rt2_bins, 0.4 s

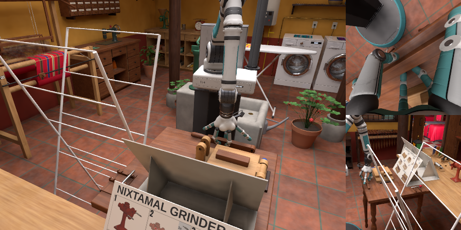R 362 115 26, -14 2 -99, 98 -11 -14, 42, tips 0 -29 147, 112 -37 129, 17 23 146, -17 23 146, -112 -37 130. Base. Camera 1343 195 649, -84 -30 -45, -33 94 0

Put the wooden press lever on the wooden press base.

0 128 128 128 128 128 128 211 128 135 128 128 128 128 124 123 128 132 122 128 128 128 128 128 128 128
